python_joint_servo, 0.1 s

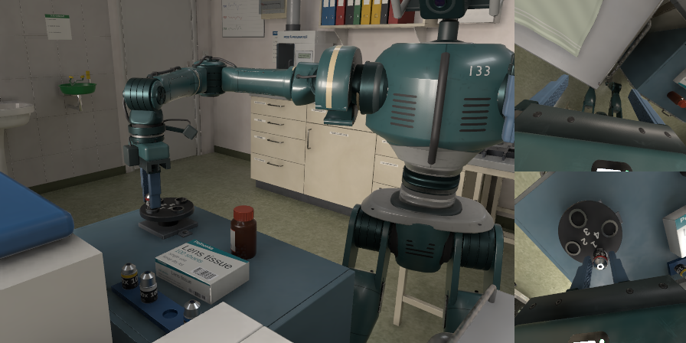R joints 30 92 -31 100 92 -88 -136, 366 -514 73, 1 0 -100, 58 82 1, 31. L joints 126 27 -105 80 -59 98 -129, 484 133 284, 0 0 -100, 0 -100 0, 110. Torso joints 429. Base. Camera 1029 -10 381, -88 -36 -30, -38 92 0
right.servo_j([0.515, 1.609, -0.539, 1.741, 1.598, -1.528, -2.377])
right.gripper.move(0.031)
left.servo_j([2.197, 0.471, -1.836, 1.400, -1.034, 1.703, -2.251])
left.gripper.move(0.110)
torso.move(0.429)
base.move(0.000, 0.000, 0.000)

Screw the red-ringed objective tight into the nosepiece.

right.servo_j([0.515, 1.609, -0.539, 1.741, 1.597, -1.529, -2.392])
